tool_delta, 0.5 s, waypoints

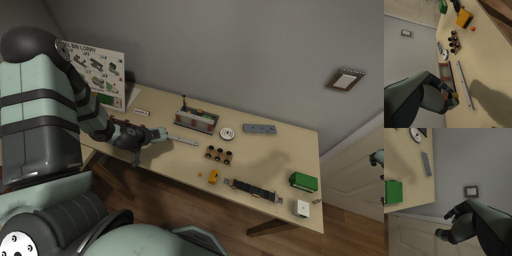R 520 457 181, 47 88 5, -8 -1 100, 15, tips 13 20 105, 13 59 105, 5 36 63, -9 34 55. L -133 608 377, -14 88 46, -96 0 -29, 5, tips 13 -26 104, 14 -49 106, 5 -38 53, -9 -36 47. Base. Head 21 55. Camera 1568, 0 82 58, 100 0 0

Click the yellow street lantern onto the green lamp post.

R500501500499500499499t500500500i500499500m500500499r500500500 L449602494494498488495t501488497i502513496m500500500r500501501 B500500500
